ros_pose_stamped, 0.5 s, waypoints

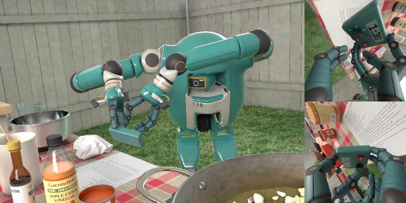R 564 -329 127, 67 11 -74, -74 1 -67, 74, tips 0 -49 145, 12 42 147, -12 42 147. L 527 -283 135, 7 -64 -76, 51 -63 58, 36, tips 0 27 146, 12 -25 147, -12 -26 147. Camera 1466 -148 401, -98 -7 -20, -6 99 -9
right_pose: {position: {x: 0.5643, y: -0.3290, z: 0.1274}, orientation: {x: -0.671, y: 0.647, z: -0.215, w: 0.292}}
right_gripper: {position: 0.0738}
right_thumb: {thumb_x: 0.0000, thumb_y: -0.0489, thumb_z: 0.1452}
right_index: {index_x: 0.0115, index_y: 0.0420, index_z: 0.1465}
right_middle: {middle_x: -0.0115, middle_y: 0.0421, middle_z: 0.1467}
left_pose: {position: {x: 0.5270, y: -0.2829, z: 0.1346}, orientation: {x: 0.902, y: 0.261, z: -0.059, w: 0.339}}
left_gripper: {position: 0.0359}
left_thumb: {thumb_x: 0.0000, thumb_y: 0.0271, thumb_z: 0.1457}
left_index: {index_x: 0.0115, index_y: -0.0255, index_z: 0.1471}
left_middle: {middle_x: -0.0115, middle_y: -0.0263, middle_z: 0.1465}

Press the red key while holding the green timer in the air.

right_pose: {position: {x: 0.5641, y: -0.3287, z: 0.1275}, orientation: {x: -0.671, y: 0.648, z: -0.212, w: 0.291}}
right_gripper: {position: 0.0589}
right_thumb: {thumb_x: 0.0000, thumb_y: -0.0201, thumb_z: 0.1412}
right_index: {index_x: 0.0115, index_y: 0.0195, index_z: 0.1434}
right_middle: {middle_x: -0.0115, middle_y: 0.0196, middle_z: 0.1434}
left_pose: {position: {x: 0.5294, y: -0.2887, z: 0.1266}, orientation: {x: 0.896, y: 0.261, z: -0.102, w: 0.346}}
left_gripper: {position: 0.0362}
left_thumb: {thumb_x: 0.0000, thumb_y: 0.0272, thumb_z: 0.1456}
left_index: {index_x: 0.0115, index_y: -0.0256, index_z: 0.1470}
left_middle: {middle_x: -0.0115, middle_y: -0.0264, middle_z: 0.1469}
